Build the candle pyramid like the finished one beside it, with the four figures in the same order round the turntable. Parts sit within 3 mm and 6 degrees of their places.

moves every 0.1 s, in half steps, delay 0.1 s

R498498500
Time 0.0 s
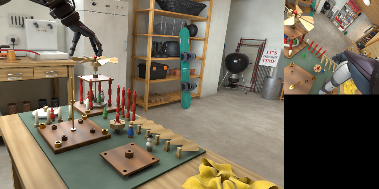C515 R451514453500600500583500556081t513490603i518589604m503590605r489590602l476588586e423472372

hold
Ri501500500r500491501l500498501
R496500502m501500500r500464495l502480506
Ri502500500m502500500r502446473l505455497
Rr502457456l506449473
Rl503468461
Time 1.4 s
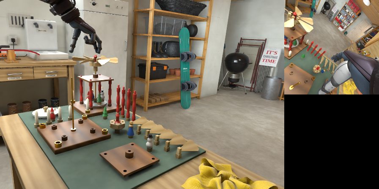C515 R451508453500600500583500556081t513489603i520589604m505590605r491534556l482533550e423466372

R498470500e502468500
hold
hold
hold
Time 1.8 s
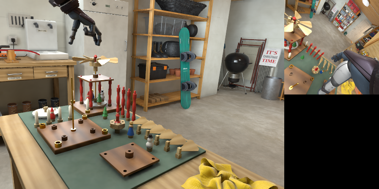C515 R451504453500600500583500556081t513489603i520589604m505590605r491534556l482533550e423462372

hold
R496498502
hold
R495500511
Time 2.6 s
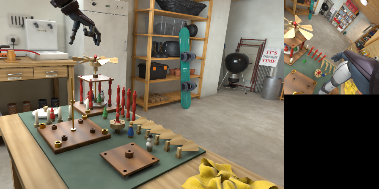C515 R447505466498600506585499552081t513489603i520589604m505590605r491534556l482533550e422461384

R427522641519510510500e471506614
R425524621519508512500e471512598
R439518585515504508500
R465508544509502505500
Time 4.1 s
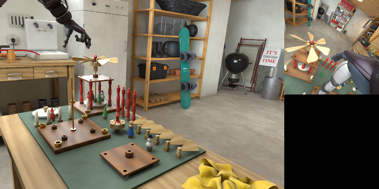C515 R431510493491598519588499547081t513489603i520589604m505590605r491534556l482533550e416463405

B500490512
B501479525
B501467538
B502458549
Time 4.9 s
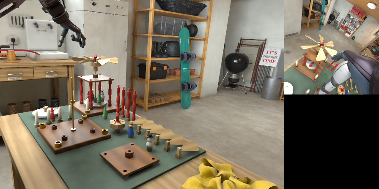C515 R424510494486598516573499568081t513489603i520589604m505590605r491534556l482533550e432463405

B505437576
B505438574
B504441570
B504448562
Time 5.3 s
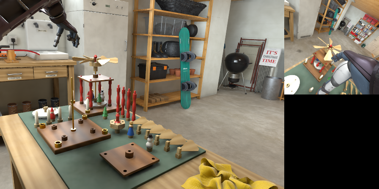C515 R419510493483598512557499582081t513489603i520589604m505590605r491534556l482533550e445463408

B503455553
B502463544
B501473532
B500485519
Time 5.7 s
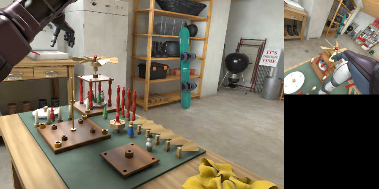C515 R415510492481598510545499589081t513489603i520589604m505590605r491534556l482533550e452463411

hold
hold
hold
hold
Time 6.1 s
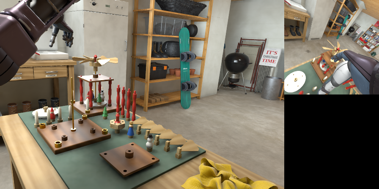C515 R414510492482598510544499590081t513489603i520589604m505590605r491534556l482533550e453463411

R504498498
hold
hold
hold
R486516504t500509501i500488501m500491500
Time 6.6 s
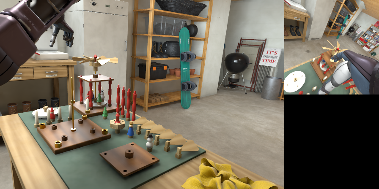C515 R415510492481598510544499590081t513489603i520589604m505590605r491534556l482533550e453463411

R477538511500502502500t500512501i500485501m500488500
R466568516502502504500t500513501i500487500m500488500
R460590521502502504500t500512500i500489500m500488500
R458606521502502504500t500512500i500488500m500488500
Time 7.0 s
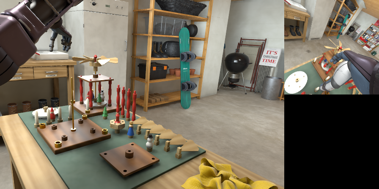C515 R409522495480597511545499589057t513504605i520572605m505575605r491534556l482533550e450468416

R458610521503504506500t500512500i500488500m500488500e479564545
R460612519503504508500t500510500i500495500m500490500e479570543
R460610519505504508500t500503500i500497500m500495500e483586542
R458612519505504506500t500503500m500497500e485608542
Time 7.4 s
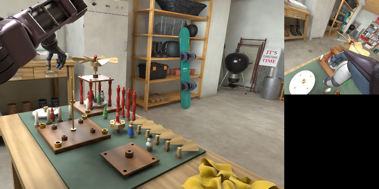C515 R401544499476596513547500588034t513516605i520562605m505562605r491534556l482533550e445483425

R458610519505504506500i500497500e486620536
R460612519503504506500t501512498i499493499m500494498r500500498l501500498e483630526
R462608518503504506500t500504499i500498499m500498499r501500500l501500500e474628519
R466600516504504504500t500499500i500502500m500501500
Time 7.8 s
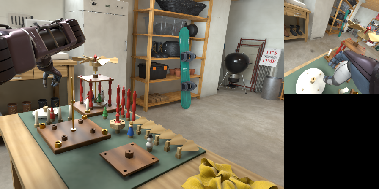C515 R394564503473595515550501587024t513522604i519557605m505559604r491534555l482533550e442508431

R471588513504502504500r500500501l500500501e468602500
R479570508e475586493
R489552505502502502500e483564490
R494526503e491534493
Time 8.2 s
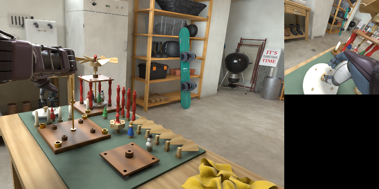C515 R389581506471594517551500586030t513519604i520560605m505561605r492534556l482533550e436525430

R498510500e496514498
hold
hold
hold
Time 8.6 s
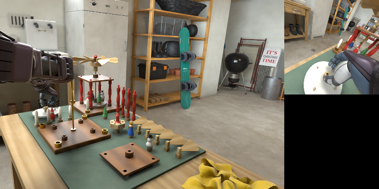C515 R388584506471594518551500586030t513518604i520560605m505561605r492534556l482533550e435527430

R498514498e496518496
R498530498e491534493
R496538496e491538489
R498530498e491530491
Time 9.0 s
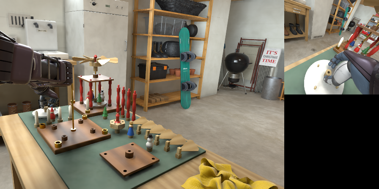C515 R388588506471594518551500586030t513518604i520560605m505561605r492534556l482533550e434532429

R498518498500500500500
R500506498
hold
hold
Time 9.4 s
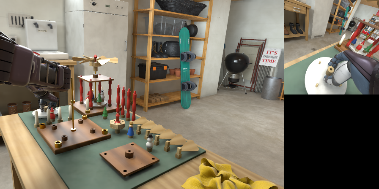C515 R388591506471594518551500586030t513518604i520560605m505561605r492534556l482533550e433534428

hold
Rt500505500i500495500m500496500
R500498500e500508498
Rt500505500i500495500m500496500
Rt500504500i500495500m500496500
Rt500504500i500495500m500496500
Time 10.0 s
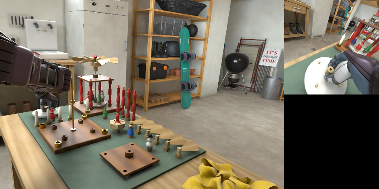C515 R388591506471594518551500586019t513524604i520555605m505556605r492534556l482533550e433535428

Rt500504500i500495500m500496500
Rt500504500i500495500m500496500
Rt500499500i500499500m500496500
Rm500498500
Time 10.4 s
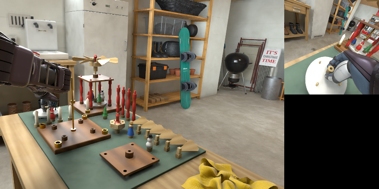C515 R388591506471594518551500586014t513525605i520551606m505552605r492534556l482533550e433535428

R500500498t500506498i500497499m500499499l500500499
Rt501513496i499494498m500498498r500500498l500500498
Rt501510498i499495499m500499499l501500498
Rt501509498m500497499r500500497l501500498
Ri499494498m500496499l501500498
Rr500500498
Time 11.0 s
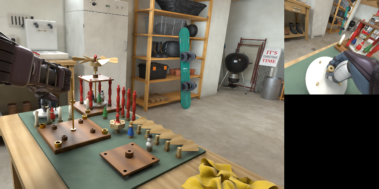C515 R388591506471594518551500586011t513527604i520549605m505552605r492534552l483533547e433535428

Rr500500498l500500498
R498496500i499495498r500500498l500500498
R500476498
R500450498r500500498l500501498
R502422496
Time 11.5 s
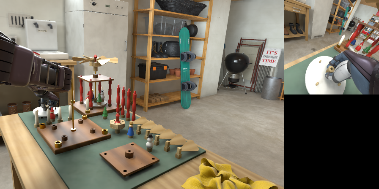C515 R388586506471594518551500586011t513527604i520549605m505552605r492534550l482533545e435533429

R501402494
R505392491498500502500t501510497i499494498m500496498r500501498l500501499e529440511
R509388489t501512496m500495498e531430509
R514386484t502513496i498493498e537418504
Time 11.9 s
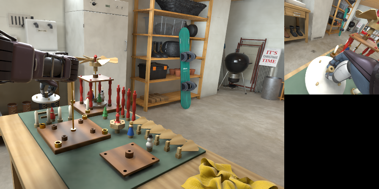C515 R390566505470594517551501586010t513528604i520549605m505552605r492534548l482534543e441522430

R520388478500498500500r499501499l500501499e540408500
R527392471m500494498
R532396464r500501499e546386481
R539404457e549382470
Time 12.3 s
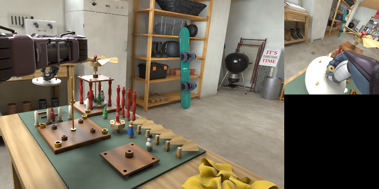C515 R394544500470594517550500586010t513528604i520550606m505551605r491535547l482535543e450503429

R551412448e554388460
R560424439e567418450
R567438432e570424442
R570454426e575444435
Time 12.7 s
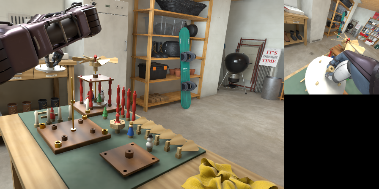C515 R408527486470594518551500586010t513528604i520550606m506551605r492536547l482535542e462484419

R574466421498498500500e579460431
R575478419e578464421
R577484419e573472417
R577492419498500500500e573490415
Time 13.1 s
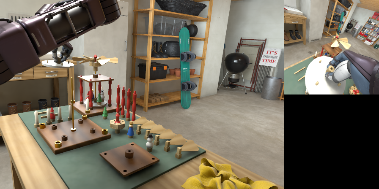C515 R423523470469594517550501587010t513528604i520550606m506551605r492536547l482535542e478476403

R576500421e573508415
R567512430e564518424
R554522444e551524438
R534534462e534526460
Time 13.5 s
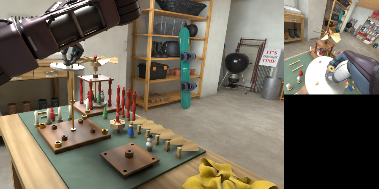C515 R435525457469594517550501587010t513528604i520550606m506551605r492536547l482535542e491479388

R518536480t501510497m499495498r499501500
R505522493t501508498i499494498m499496498
R500508498
Rm500497498
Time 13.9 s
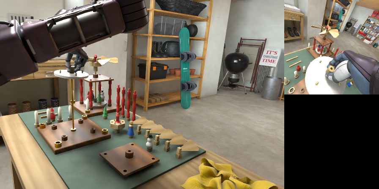C515 R438530455469594516550502587011t513527605i520549606m505551605r491536547l482535542e493482386

Rt501509497
hold
R498500500498498498500
R498502500497496494500
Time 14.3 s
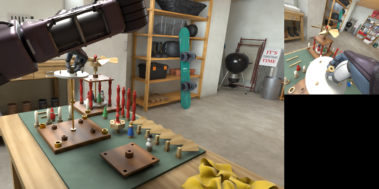C515 R438530455470594515549502587011t513527604i520549606m505551604r491536547l482535542e493482386

R496504500497496492500
R496506500
R496508500t501510497
R498510498500500498500
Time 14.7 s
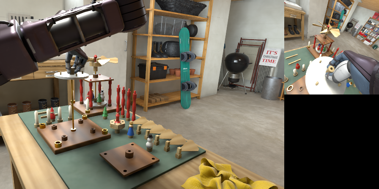C515 R438532455472595514548501588011t513528604i520549606m505551604r491536547l482535542e492482387

R498510498m500496499
R496510498500498498500i499494498
R496508500
Rt501511497
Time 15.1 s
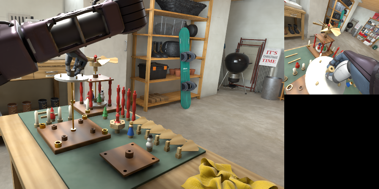C515 R438534455473595513547501588010t513528604i520549606m505551605r491536547l482535542e492483388

Ri499493497
hold
hold
R498524498t501512496m500495498
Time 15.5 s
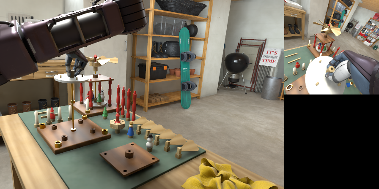C515 R438534455473595513547501588010t512528604i520549605m505551605r491536547l482535542e492483388

R498552498
R498582500e504538520
R498602500
R500612498
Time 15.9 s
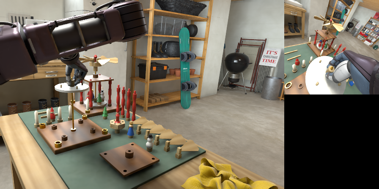C515 R437549455473595513547501588010t512528604i520549605m505551605r491536547l482535542e493490392

R498616498
R498612500e497574525
R498610500e493570523
R500596498e496564515
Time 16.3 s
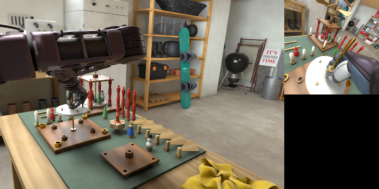C515 R437574455473595513547501588010t512528604i520549605m505551605r491536547l482535542e493505397

R500580498
R498560498
R498542498
R498520500
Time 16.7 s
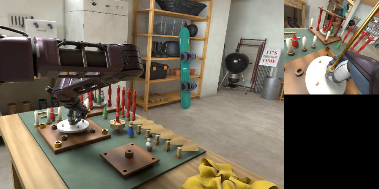C515 R437585455473595513547501588010t512528604i520549605m505551605r491536547l482535542e492515398

hold
hold
R500498498
hold
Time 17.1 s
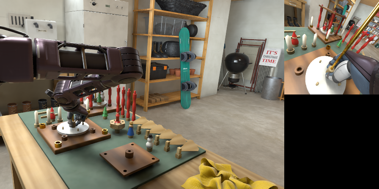C515 R437586455473595513547501588010t512528604i520549605m505551605r491536547l482535542e492516398

Rt501506498i499496499m500498499
Rt499500500i500499500m500499500
R498498500t500498500i500502500m500502500
Rt500496500i500504500m500504500
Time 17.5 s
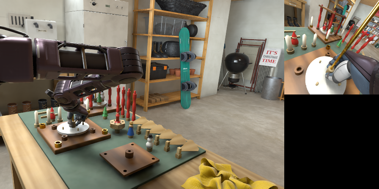C515 R438586455473595513547501588013t512526604i520550605m505552605r491536547l482535542e492516398

Rt500494500i500508500m500508500r500500501l500500501
Ri500508500r501497503l501497503
Ri500505500m500503500r500499504l500499504
Rr500498504l501498503
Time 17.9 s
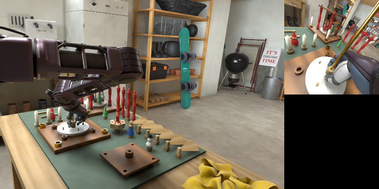C515 R437586455473595513547501588026t512521604i520559605m505559605r492534550l482533546e492516398

Rm501499500r500500505l500500504
hold
hold
Rr500500502l500500501
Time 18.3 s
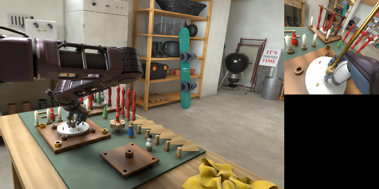C515 R437586455473595513547501588026t512520604i520559605m506558605r492534555l482533549e492516398

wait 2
R508486495l501500501
R517472490e514476480
R527464487e519466472
R533468488
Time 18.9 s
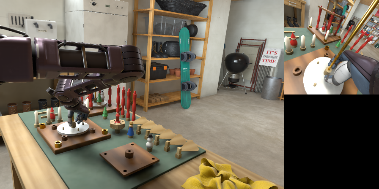C515 R440583454473595513547501588026t512520604i520559605m506558605r492534556l482533550e494512395

R531474492
R527484493
R516490496
hold
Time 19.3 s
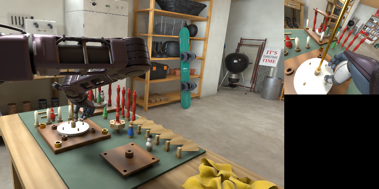C515 R447578452473595513547501588026t512520604i520559605m506558605r492534556l482533550e497509389

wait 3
R498500500
hold
R498502500
R498500500
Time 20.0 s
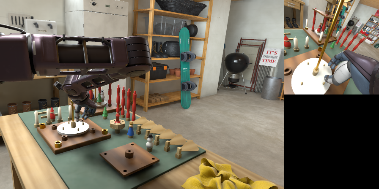C515 R447578452473595513547501588026t512520604i520559605m506558605r492534556l482533550e497509389

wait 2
Rt500499500i499501500
Rt500493502i498509502m499494497
R498500500t501482501i497520501m499482482
Rt501475499i495525499m499481469
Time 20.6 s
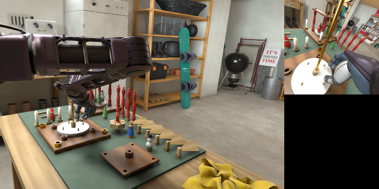C515 R447578452473595513547501588034t512513606i519568607m506550599r492534556l482533550e497509389

Rt501477497i496521497m499486465
Ri496512497m500495479
Ri497504498m501499489
Rm501500495
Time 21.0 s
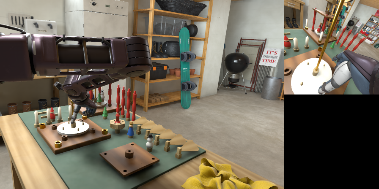C515 R447578452473595513547501588059t513491603i514588604m505536566r492534556l482533550e497509389

Rt500499500
hold
hold
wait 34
R498474500498498496500t500509501i500491502
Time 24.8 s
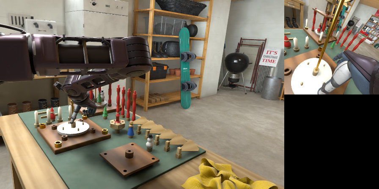C515 R447578452473595513547501588061t513490603i513589604m505537562r492534556l482533550e497509389

R496446500495494492500t500516501i500482502
R492416503494488487500t500515501e490428503
R489398505492484483500t500512500i500488500
R485386510492482479500t500513500i500489500
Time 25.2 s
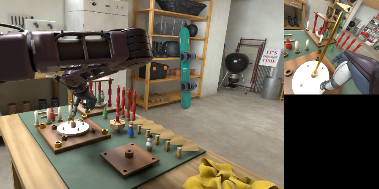C515 R446564453480598508541501591035t513506605i513571606m505537562r492534556l482533550e496496389

R477384515491480477500t500503500i500499500
R468388522491480475500t500506499i500495499m500500499r500500499l500500499e456410519
R457396531491480475500t500502500i500495500m499500500l500499500e443414529
R439418545493478475500t500503500i500495500l500499500e427428548
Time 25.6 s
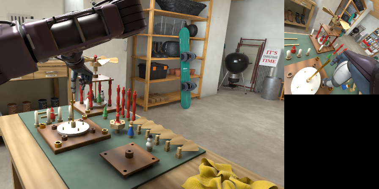C515 R441541457496600500528501596024t513514604i513564605m505537562r492534555l482533550e487478393

R422448557495478474500t500504500i500497500m500500501l500500501e411450568
R411492566495478472500i500497500l500501500e401476586
R409528569497478472500t500508499i500492499m500500498r500500499l500501499e397502590
R413552564497478472500t500501500i500498500m500500499r500500501l500500499e395522588
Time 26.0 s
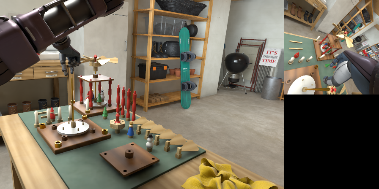C515 R425537470515599497513501599017t513518604i513559605m505536562r492534555l482533550e468472409

R418564560499478474500i499502500m500500501r500500501l500499500e400534578
R424574557501478474500m500500501l500500501
R427584552503480475500
R437592545503480475500i500501500e426588555
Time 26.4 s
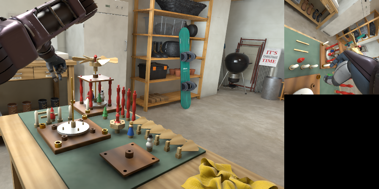C515 R412549480532595499500501600018t513518604i512560605m505536562r492534556l482533550e448481424

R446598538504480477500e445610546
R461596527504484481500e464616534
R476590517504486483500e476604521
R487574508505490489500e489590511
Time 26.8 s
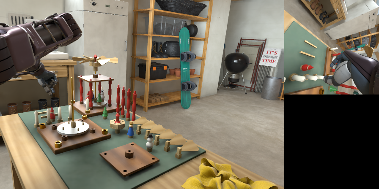C515 R402569488547588505487501599018t513518604i513561605m505536562r492534556l482533550e439502431

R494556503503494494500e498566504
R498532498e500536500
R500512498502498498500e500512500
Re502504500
